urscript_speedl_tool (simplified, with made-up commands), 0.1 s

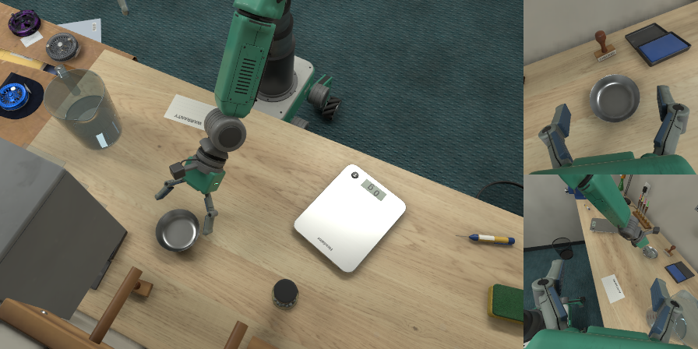R -240 680 722, 57 52 -63, -77 7 -64, 116. L -200 921 326, -47 61 -64, -80 0 60, 116. Camera 991, -3 91 42, 100 3 0

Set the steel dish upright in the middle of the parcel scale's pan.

right: speedl(in_tool([0.000, 0.000, 0.000, 0.00, 0.00, 0.00]), a=5)
right: rq_move(0)
left: speedl(in_tool([-0.034, 0.002, 0.132, 0.00, 0.05, 0.00]), a=5)
left: rq_move(0)
